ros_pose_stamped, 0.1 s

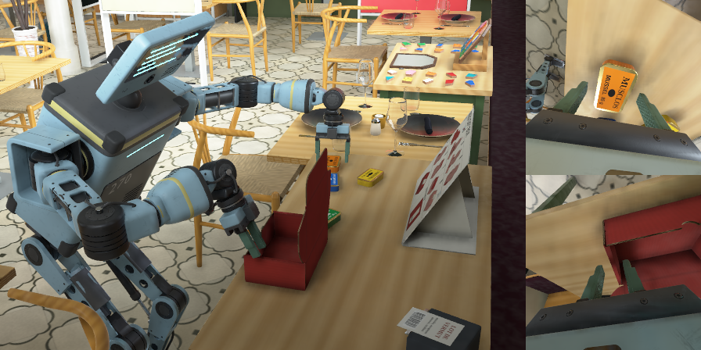R 568 -118 882, 44 5 -89, -14 99 -1, 34. L 486 623 811, 4 -17 -98, 97 26 -1, 88. Base. Camera 1196 -1307 1692, -41 81 -42, 90 44 -4
right_pose: {position: {x: 0.5684, y: -0.1177, z: 0.8818}, orientation: {x: -0.067, y: 0.971, z: 0.012, w: 0.230}}
right_gripper: {position: 0.0341}
left_pose: {position: {x: 0.4865, y: 0.6232, z: 0.8106}, orientation: {x: 0.607, y: 0.790, z: -0.055, w: 0.068}}
left_gripper: {position: 0.0880}
base: {forward: 0.0000, left: 0.0000, turn_left: 0.000}

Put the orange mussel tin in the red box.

right_pose: {position: {x: 0.5684, y: -0.1179, z: 0.8817}, orientation: {x: -0.067, y: 0.971, z: 0.012, w: 0.230}}
left_pose: {position: {x: 0.4868, y: 0.6228, z: 0.8000}, orientation: {x: 0.607, y: 0.790, z: -0.054, w: 0.068}}
base: {forward: 0.0000, left: 0.0001, turn_left: 0.000}
